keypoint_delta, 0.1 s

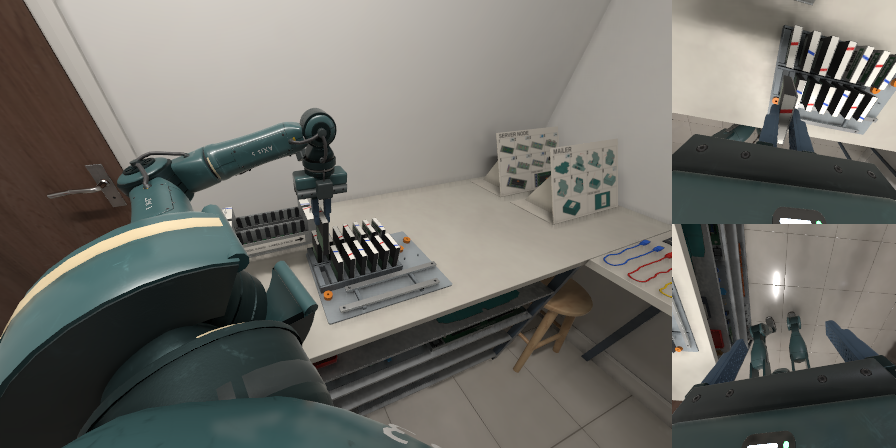R 370 225 29, 0 100 0, 59 0 -81, 110. L -35 311 451, 0 100 0, 95 0 31, 14. Base. Head 54 36. Camera 538, 0 59 81, 100 0 0

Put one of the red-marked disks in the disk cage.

R500500500 L477486535486501496513501505 B500500500 E499500
